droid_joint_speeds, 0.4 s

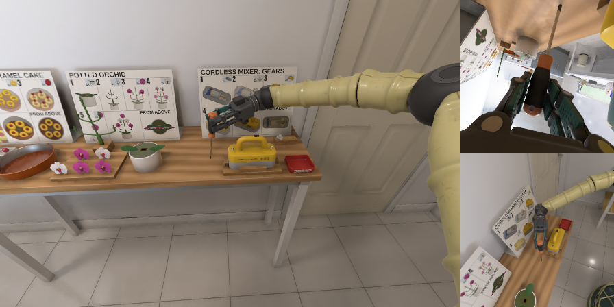R joints 112 16 55 76 21 -71 73, 758 171 166, -52 82 -25, -84 -54 0, 33. Torso joints 503. Camera 135 12 515, 78 12 -61, 16 -99 0

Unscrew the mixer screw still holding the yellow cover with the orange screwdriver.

[0.33, -0.17, -0.25, 0.05, -0.29, 0.13, 0.16, 0.74, 0.000]
